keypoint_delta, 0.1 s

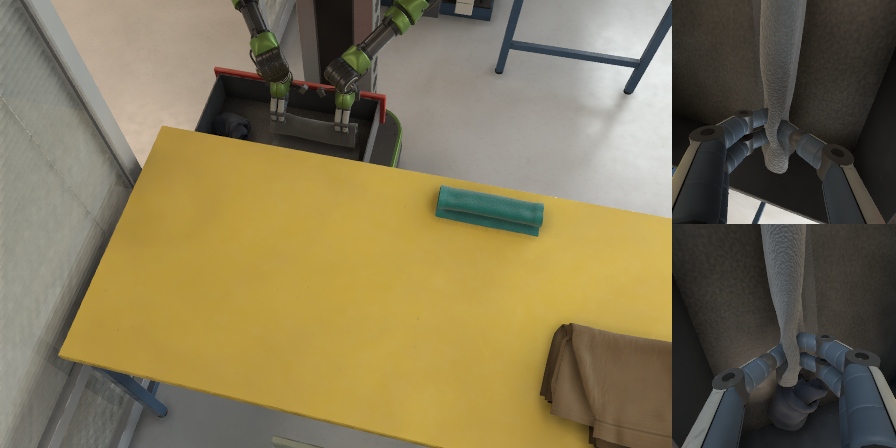R -220 1590 1242, -6 96 -27, -22 -28 -93, 5, tips 0 -2 145, 12 20 146, -12 20 146. L -27 1590 1196, -7 96 -27, 22 28 93, 2, tips 0 -1 143, 12 -20 146, -12 -20 146. Base. Camera 2328, -3 88 47, 100 3 0

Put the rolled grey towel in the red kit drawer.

R501500501499501501502505510t500515492i500490498m500490497 L501500501500501502502504510t500489493i500511496m500510497 B500500500
